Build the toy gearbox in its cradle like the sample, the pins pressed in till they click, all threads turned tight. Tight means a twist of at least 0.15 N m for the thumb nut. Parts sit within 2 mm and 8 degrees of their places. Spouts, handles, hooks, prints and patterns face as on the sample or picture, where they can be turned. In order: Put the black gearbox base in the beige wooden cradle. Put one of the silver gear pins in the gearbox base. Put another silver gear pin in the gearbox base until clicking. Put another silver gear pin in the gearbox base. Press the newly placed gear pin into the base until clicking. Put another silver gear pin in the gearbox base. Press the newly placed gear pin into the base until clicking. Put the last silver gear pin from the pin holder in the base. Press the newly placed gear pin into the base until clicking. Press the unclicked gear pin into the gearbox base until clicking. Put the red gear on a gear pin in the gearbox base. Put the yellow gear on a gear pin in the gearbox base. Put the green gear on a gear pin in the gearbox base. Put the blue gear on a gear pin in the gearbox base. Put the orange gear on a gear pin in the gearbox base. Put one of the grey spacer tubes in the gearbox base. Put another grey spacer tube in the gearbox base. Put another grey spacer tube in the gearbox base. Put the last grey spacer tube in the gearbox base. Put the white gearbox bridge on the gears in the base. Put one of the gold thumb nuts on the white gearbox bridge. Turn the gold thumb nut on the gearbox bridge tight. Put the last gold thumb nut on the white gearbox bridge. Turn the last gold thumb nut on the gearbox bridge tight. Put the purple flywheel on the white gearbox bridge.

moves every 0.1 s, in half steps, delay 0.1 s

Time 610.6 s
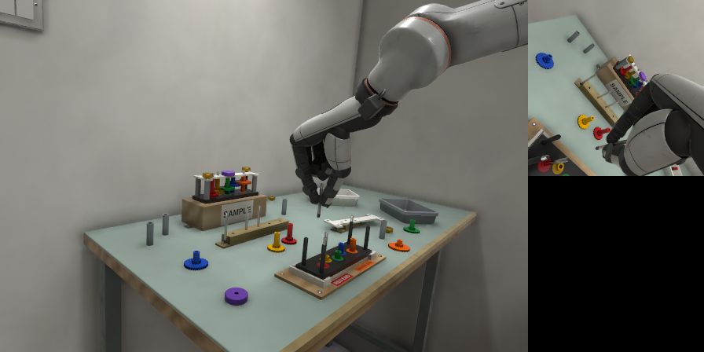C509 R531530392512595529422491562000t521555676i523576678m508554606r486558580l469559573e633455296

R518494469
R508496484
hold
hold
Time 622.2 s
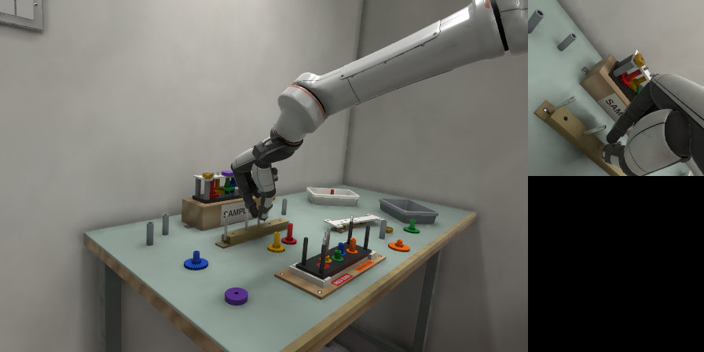C509 R502550427515595527426492567000t521553677i523577679m509562605r486557594l470556585e597462326

Rt501508498i501492497m500500495r500500496l500500496
Rt501511496i501490496l501500496
R503496499m500500495r500500496l501501496
R501480498t501511497i502489497m500500495r500500496l501501496
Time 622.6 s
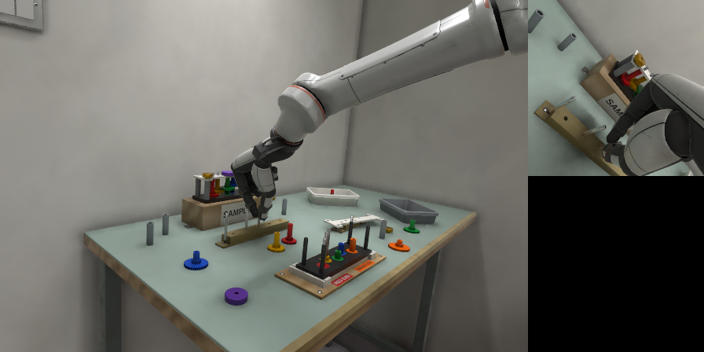C509 R502550427515595527426492567000t521554676i523576678m509562601r486557590l470556581e597462326

R501460498t501511497r500500496
R504444495t501512497i502489496m500500496r500501496l500501497
R512440488m500500496r500501496l500501497
R529448472500498500500t502512496m500500496r500501496l500501497
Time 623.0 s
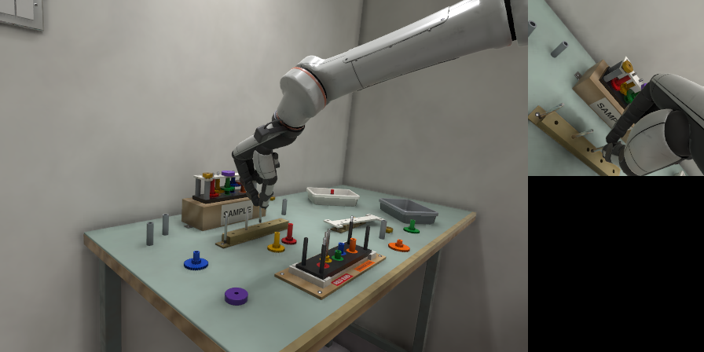C509 R502541426515595527426492567000t521555676i524576678m509562595r486557585l470557577e599461325

R544462455m500500496r499501496l500501497
R561474439500496500500
R571476428m500501497r499502498l500501498
R578478422498496499500
